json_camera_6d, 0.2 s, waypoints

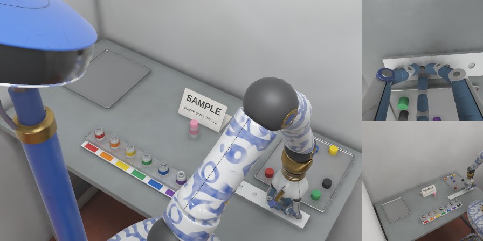R 283 236 1305, 0 69 72, -36 -67 65, 13, tips 0 -14 146, 12 7 146, -13 8 146. Base. Camera 1134, 0 -69 -72
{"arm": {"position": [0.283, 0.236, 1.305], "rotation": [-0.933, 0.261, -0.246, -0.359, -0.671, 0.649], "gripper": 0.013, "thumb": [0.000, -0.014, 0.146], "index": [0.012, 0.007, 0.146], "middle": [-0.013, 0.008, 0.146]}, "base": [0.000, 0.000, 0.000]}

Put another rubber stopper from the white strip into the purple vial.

{"arm": {"position": [0.269, 0.212, 1.287], "rotation": [-0.933, 0.262, -0.245, -0.359, -0.672, 0.648], "gripper": 0.000, "thumb": [0.000, -0.006, 0.142], "index": [0.002, 0.001, 0.140], "middle": [-0.003, 0.002, 0.140]}, "base": [0.000, 0.000, 0.000]}
